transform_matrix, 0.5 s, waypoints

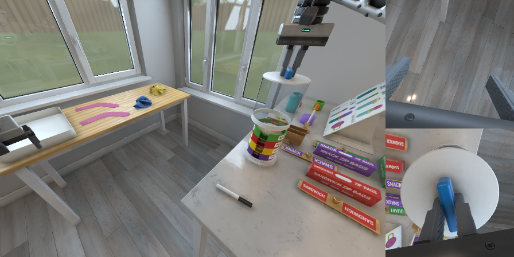R 475 -441 1254, 0 0 -100, 61 79 0, 15. L 528 365 1085, 38 29 -88, 61 -79 0, 106. Base. Head -17 36. Camera 124 -26 1369, 78 -24 -58, -30 -95 0
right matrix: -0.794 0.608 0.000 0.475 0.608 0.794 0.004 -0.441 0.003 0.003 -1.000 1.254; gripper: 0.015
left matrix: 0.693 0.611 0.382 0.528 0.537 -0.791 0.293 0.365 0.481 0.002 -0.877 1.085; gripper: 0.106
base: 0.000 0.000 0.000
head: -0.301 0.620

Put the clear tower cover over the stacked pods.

right matrix: -0.886 0.464 -0.005 0.483 0.464 0.886 0.002 -0.461 0.006 -0.001 -1.000 1.244; gripper: 0.000
left matrix: 0.693 0.612 0.381 0.528 0.537 -0.791 0.293 0.366 0.481 0.002 -0.877 1.085
head: -0.300 0.620
